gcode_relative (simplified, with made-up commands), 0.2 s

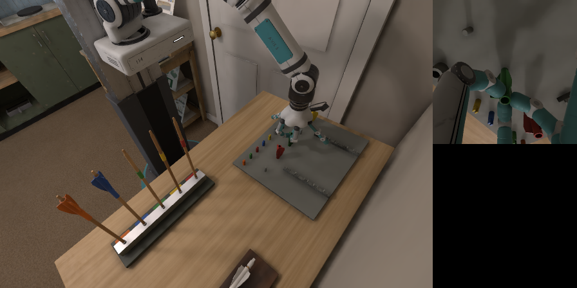R 659 200 68, 0 0 -100, -2 -100 0, 10, tips 0 -12 133, 112 -37 129, 8 11 133, -8 11 134, -108 -35 133. Base. Camera 889 -357 718, -50 41 -76, 72 68 -11

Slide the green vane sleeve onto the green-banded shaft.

G91 G1 X0.0 Y0.1 Z2.7 A0.0 B0.0 C0.0 S0.0
M100 (thumb) 0.0 -0.1 -2.2
M100 (index) -2.1 1.0 2.1
M100 (middle) 0.5 0.7 -2.2
M100 (ring) 0.0 0.0 -2.1
M100 (little) 0.9 0.0 1.1
